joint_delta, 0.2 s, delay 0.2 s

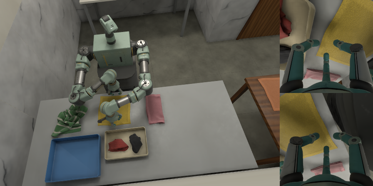R joints 81 12 -75 134 -137 135 128, 295 -24 878, 0 -1 -100, -53 85 -1, 44, tips 0 -30 147, 26 15 147, -26 15 147. L joints 93 4 -91 73 -122 110 -94, 538 -37 876, 0 0 -100, -60 -80 0, 44, tips 0 30 147, 26 -15 147, -26 -15 147. Torso joints 264. Base. Camera 953 177 2029, -48 -1 -88, 9 99 -5

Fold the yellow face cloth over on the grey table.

R486532504547500498562501i500500500m500500500 L494461498461494499540501i501500500m500500500 B500500500
